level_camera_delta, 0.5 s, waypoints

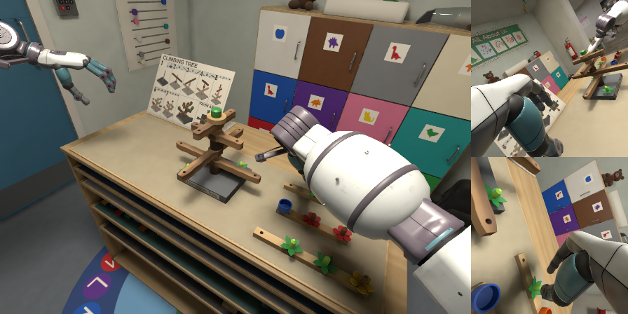R 249 454 550, 49 87 -5, 9 1 100, 13, tips 21 34 153, 23 81 155, 9 54 93. L -439 329 761, 40 91 14, -86 42 -30, 74, tips 22 -11 153, 34 -105 155, 9 -105 155. Base. Camera 572, 4 59 80, 100 -7 0

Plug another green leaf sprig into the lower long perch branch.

R525523504500502499501t500500500i500500500m500500500 L500500500t500500500i500500500m500500500 B500500500
